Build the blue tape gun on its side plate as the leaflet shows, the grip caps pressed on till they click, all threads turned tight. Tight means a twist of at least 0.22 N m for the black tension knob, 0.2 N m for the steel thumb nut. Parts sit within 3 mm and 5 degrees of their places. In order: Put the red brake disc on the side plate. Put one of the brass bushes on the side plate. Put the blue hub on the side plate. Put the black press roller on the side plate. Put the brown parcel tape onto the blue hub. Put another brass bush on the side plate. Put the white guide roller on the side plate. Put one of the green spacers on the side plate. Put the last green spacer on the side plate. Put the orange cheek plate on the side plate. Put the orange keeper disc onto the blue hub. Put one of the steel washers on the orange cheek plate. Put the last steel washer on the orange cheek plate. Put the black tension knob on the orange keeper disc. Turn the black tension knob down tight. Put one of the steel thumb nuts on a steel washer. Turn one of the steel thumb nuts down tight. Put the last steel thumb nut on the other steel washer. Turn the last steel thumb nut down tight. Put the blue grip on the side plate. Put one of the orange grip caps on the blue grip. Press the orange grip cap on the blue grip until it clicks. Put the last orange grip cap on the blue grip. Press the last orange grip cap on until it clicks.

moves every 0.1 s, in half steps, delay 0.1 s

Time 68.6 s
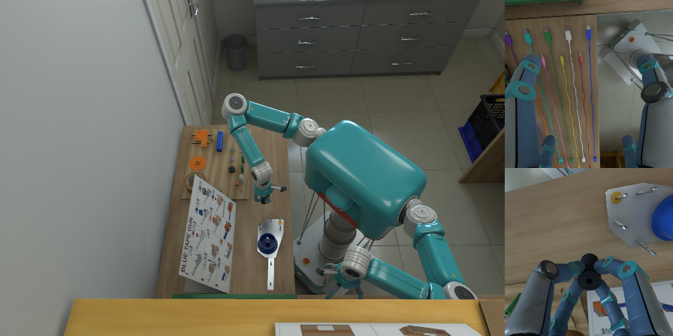C556 R496836432500600500415500447019t500484623i517500622m500517623r484500623e468757493 L560794330500600500435500576126t500573623i573500623m500427623r427500623e626756304

R562504445
R551512455
R534520471
R521524484
R508516494
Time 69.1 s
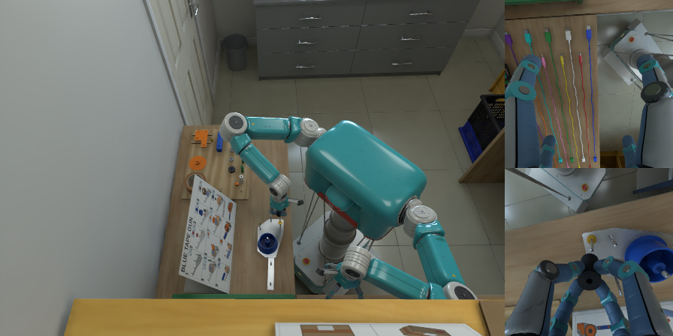C556 R512839418500600501415500448019t500484623i517500622m500517623r484500623e468757469 L560794330500600500435500576126t500573623i573500623m500427623r427500623e626756304

R502504499
hold
R501498502
hold
R501502502
R501506502
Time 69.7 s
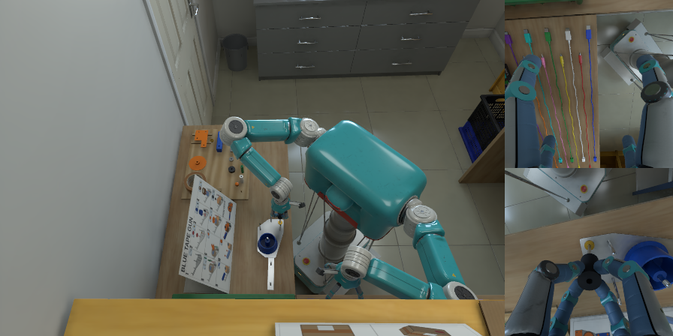C556 R513841418500600500415500448019t500484623i517500622m500517623r484500623e468759466 L560793330500600500435500576126t500573623i573500623m500427623r427500623e626756304

R501508502
R501506502
R501506502
R501504502
R503502501
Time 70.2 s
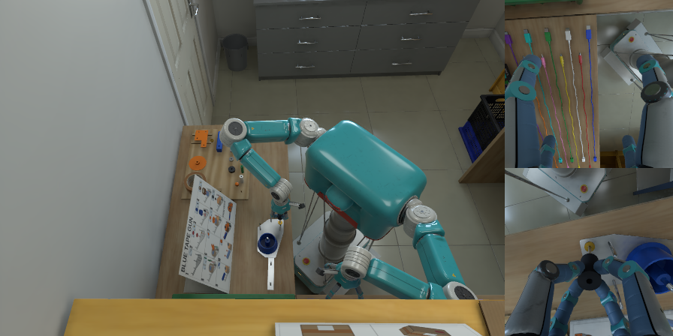C556 R512843418500600500415500448019t500484623i517500622m500517623r484500623e467761466 L560793330500600500435500576126t500573623i573500623m500427623r427500623e626756304

R503500501
hold
R500498500
hold
hold
R501514502e499504494
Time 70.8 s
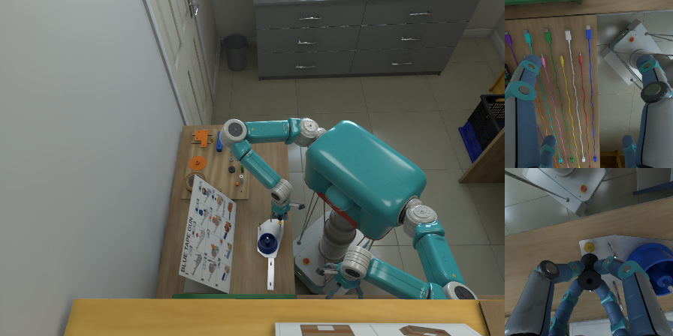C556 R512844418500600500415500448019t500484623i517500622m500517623r484500623e467761465 L560793330500600500435500576126t500573623i573500623m500427623r427500623e626756304

R501532502
R503542501
R501544502
R501536502498500501500
R501526502
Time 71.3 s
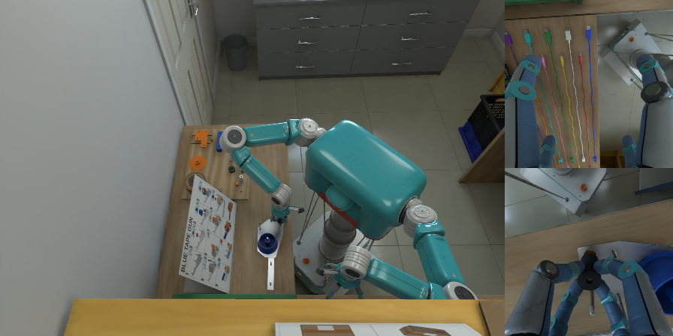C556 R512854418500600501415500448019t500484623i517500622m500517623r484500623e467766462 L560794330500600500435500576126t500573623i573500623m500427623r427500623e626756304

R501512502
hold
hold
Rt500511494i485500492m501484492r516500491
R503494501500498500500t500505498i493500497m500493497r507500497
R503476501500500500500t500499500i501500500m500501500r499500500
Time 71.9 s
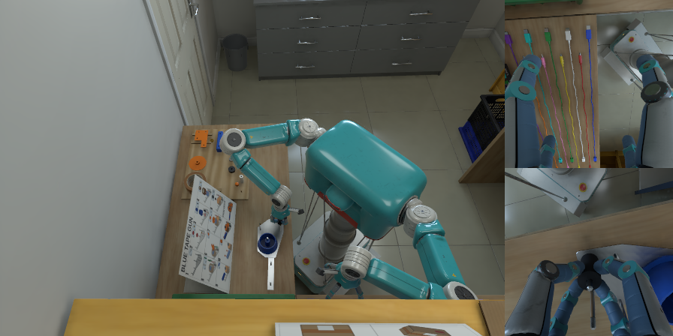C556 R512857418500600500415500448019t500484623i517500623m500517623r484500623e466769462 L560793330500600500435500576126t500573623i573500623m500427623r427500623e626756304

R500454500t500498500i502500500m500502500r498500500
R496434505500502500500t500497500i503500500m500503500r497500500
R490422515500502500500t500496500i503500500m500503500r497500500
R471428535500502500500t500490500i510500500m500510500r490500500e503448575
R451440557500504500500t500482500i518500500m500517500r482500500
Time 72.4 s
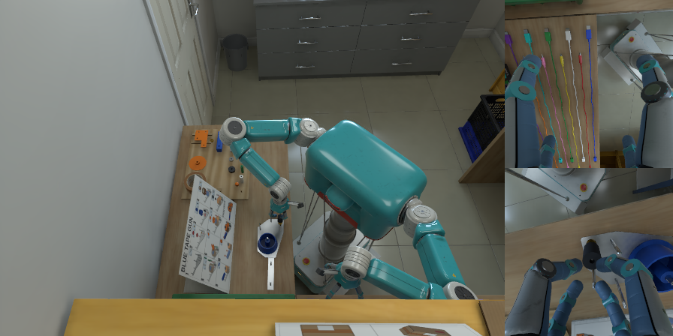C556 R509840421500600500414500449030t500478623i522500623m500522623r479500623e467758472 L560794330500600500435500576126t500573623i573500623m500427623r427500623e626756304

R439464573t500477500i524500500m500524500r475500500
R434486580500504500500t500474500i528500500m500528500r472500500
R432498581t500473500i529500500m500529500r471500500
R430502582502502499500t500476500i525500500m500526500r474500500
R431506579502504499500t500484499r483500499
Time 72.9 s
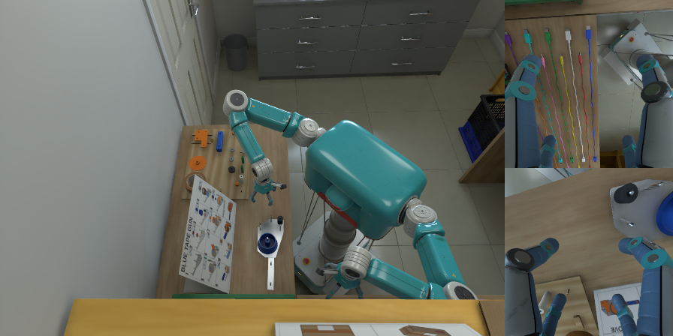C556 R493836440500600499413500451098t500444624i556500624m500556624r445500624e469757501 L560794330500600500435500576126t500573623i573500623m500427623r427500623e626756304

R431506579m500508499
R428506578501502502500
R425506576501502502500t500499500
R419506565500504500500
R411506554
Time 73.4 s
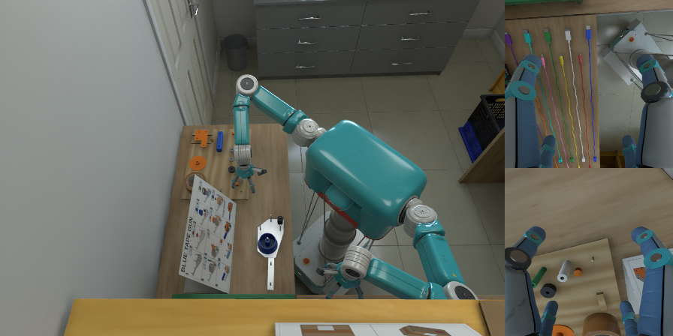C556 R473838461500600500411500454122t500432623i567500624m500567623r433500623e481761527 L560793330500600500435500576126t500573623i573500623m500427623r427500623e626756304

R402506538500502500500
R399506526501502502500
R396506516501504502500
R395506510e472500463
R393506507499502503500e467500454
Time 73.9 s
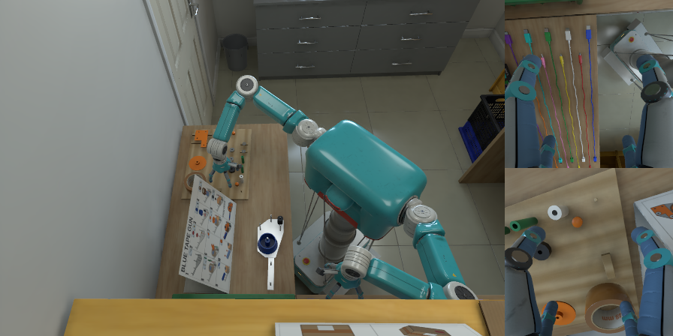C556 R445841469501600500410501457122t500432623i567500624m500567623r433500623e481763528 L560793330500600500435500576126t500573623i573500623m500427623r427500623e626756304

R394506504499504503500
R399508506
R408508505501502502500
R423514504501502502500
R439520505
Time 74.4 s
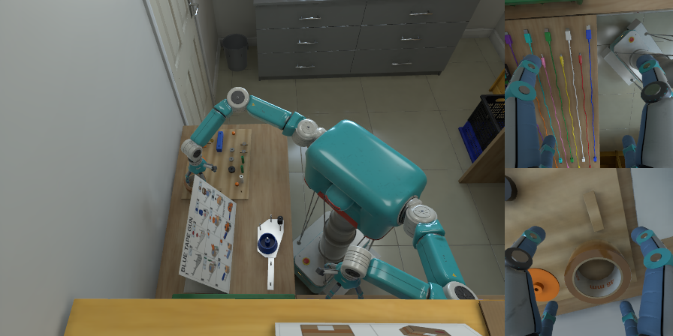C556 R418844470500600500409500459122t500432623i567500624m500567623r433500623e472765515 L560794330500600500435500576126t500573623i573500623m500427623r427500623e626756304

R459526503499502503500
R479526502
R492516502500502500500
hold
hold
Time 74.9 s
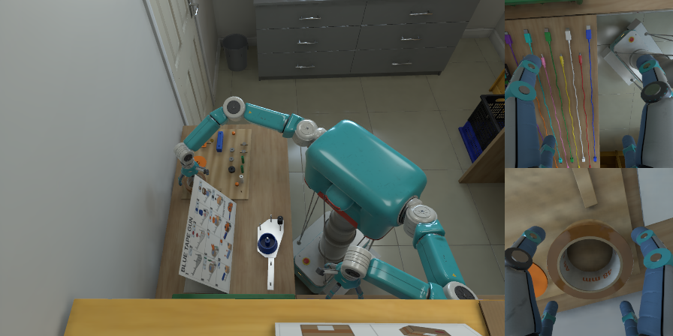C556 R410850470500600500408500460122t500432623i567500624m500567623r433500623e467771507 L560793330500600500435500576126t500573623i573500623m500427623r427500623e626756304

hold
R504502500
R504510498
R502518499
R502520499
R503518501
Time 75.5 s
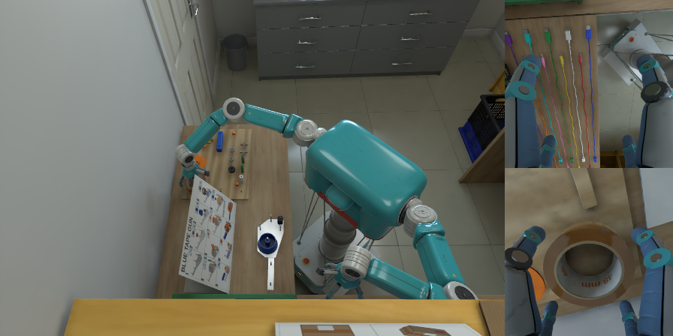C556 R411853470500600500408500460122t500432623i567500624m500567623r433500623e467772507 L560793330500600500435500576126t500573623i573500623m500427623r427500623e626756304

R501514502
R501506502
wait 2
Rt500505500i497500500m500496500r504500500
Rt500506500i496500500m500495500r505500500
hold
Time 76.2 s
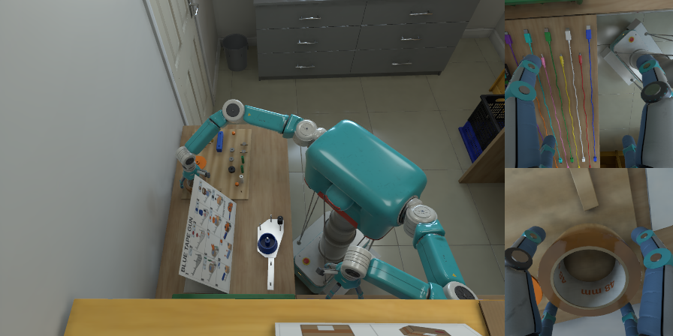C556 R411856470500600500408500460117t500435623i566500624m500565623r435500623e467773506 L560793330500600500435500576126t500573623i573500623m500427623r427500623e626756304

Rt500503500i497500500m500496500r504500500
Ri497500500m500496500r504500500
Rt500502500i497500500m500496500r504500500
Rt500502500i497500500m500496500r504500500
Rt500503500i497500500m500501500r505500500
Rt500503500i496500500m500501500r499500500
Rt500499500i499500500m500498500r501500500
Rt500506501i489500501m500487501r512500501
Rt500513501i480500501m500477500r524500500
Rt500518500i473500499m500473499r529500498
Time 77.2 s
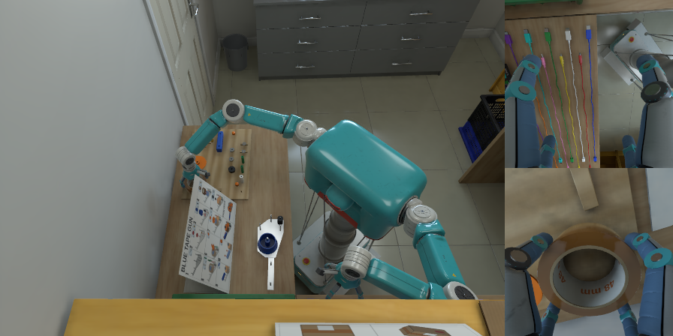C556 R411856470500600500408500460103t500441624i559500624m500558623r442500623e467773506 L560793330500600500435500576126t500573623i573500623m500427623r427500623e626756304

hold
R500496500500498500500
Rm500474499
R503494501
R503474501
R507452501e511472512
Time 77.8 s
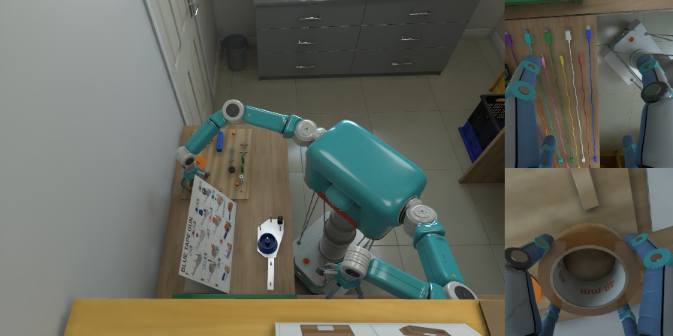C556 R411856470500600500409500459101t500443624i558500624m500557623r443500623e467773506 L560794330500600500435500576126t500573623i573500623m500427623r427500623e626756304

R529440499e518460526
R556438500500496500500
R583450499500494500500
R603466498500494500500
R613478495500494500500
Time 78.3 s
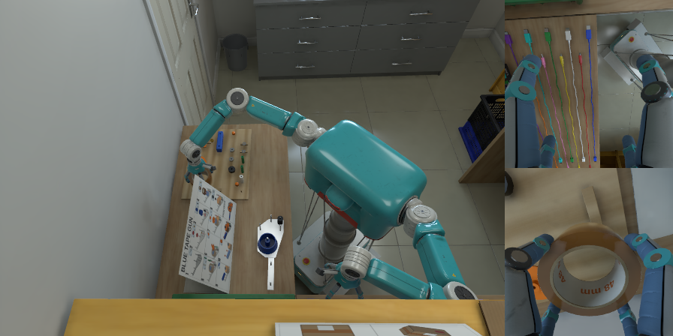C556 R422843470500600500410500457101t500443623i558500624m500557623r443500623e472765516 L560793330500600500435500576126t500573623i573500623m500427623r427500623e626756304

R613484495500494500500
R613486495499494498500
R612486493499494498500
R607484480499494498500i474499499r527499498
R600484463499494498500i474499499r527499498
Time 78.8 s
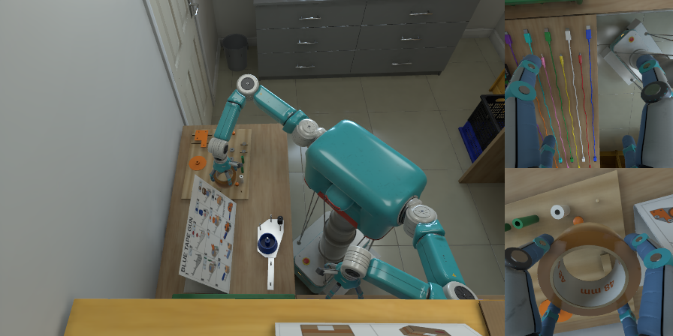C556 R452839468499600500412499452101t500443623i558500624m500557623r443500623e483762530 L560793330500600500435500576126t500573623i573500623m500427623r427500623e626756304

R587484438502494499500i474499499r527499498
R574484421502494499500i474499499r527499498e459486440
R558484409499494498500i474499499r527499498e454482420
R550486402499494498500i474499499r527499498e452482403
R545486400500494500500i474498499r527498498e456484394
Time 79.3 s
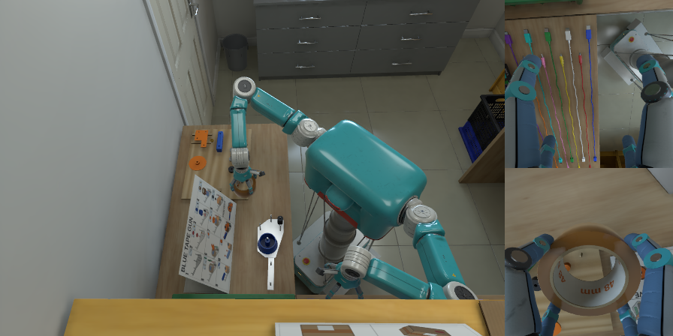C556 R474835451500600500415500447101t500443623i558500624m500557623r443500623e476759520 L560794330500600500435500576126t500573623i573500623m500427623r427500623e626756304

R541486397500494500500i474498499r527498498e464486388
R541486397500494500500i474498499r527498498e474488385
R539484398500494500500i474498499r527498498e484490387
R540484400498494501500i474498499r527498498e493492388
R540486400498494501500i474498499r527498498e501494391
